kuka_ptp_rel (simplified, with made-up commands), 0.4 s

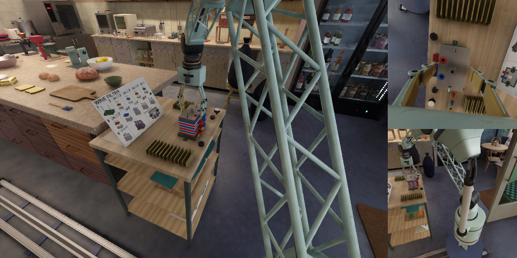R joints 2 34 91 0 55 37, 840 -33 993, 0 0 -100, 63 77 0, 107. Torso joints 21. Base. Head -16 37. Camera 64 185 1465, 77 -23 -60, -28 -96 0

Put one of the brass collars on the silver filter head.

PTP_REL {A1 0.01, A2 -0.16, A3 -0.30, A4 0.00, A5 0.46, A6 -0.01}
